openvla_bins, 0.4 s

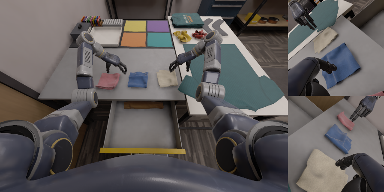R 246 -180 689, -1 49 87, -100 -1 0, 96, tips 15 -13 123, 24 105 124, 6 106 125, -10 40 66, -21 39 60. L -188 -166 680, 0 50 87, -100 -1 0, 96, tips 15 12 123, 24 -104 125, 6 -106 125, -10 -40 67, -21 -39 59. Base. Head 0 60. Camera 1371, 0 -50 -87

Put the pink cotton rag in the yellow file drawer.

128 129 132 128 126 129 204 128 140 129 128 116 129 128 117 128 128 128 128 128 128 128 128 128 128 128 128 128 255 128 128 128 128 128 128 128 128 128 128 128 128 128 128 128 128 128 128 128 128
